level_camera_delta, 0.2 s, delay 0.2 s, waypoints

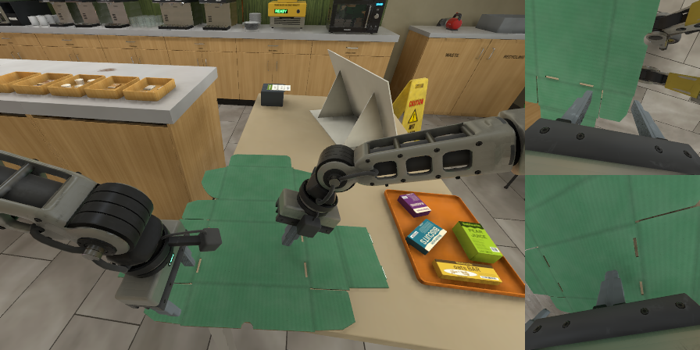R 55 421 286, -31 95 1, 95 31 -4, 0. L -142 396 177, 8 99 11, -9 12 -99, 70. Base. Head 0 40. Camera 1241, 0 64 77, 100 0 0

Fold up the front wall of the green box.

R499517499500500500502 L547514478512495507500
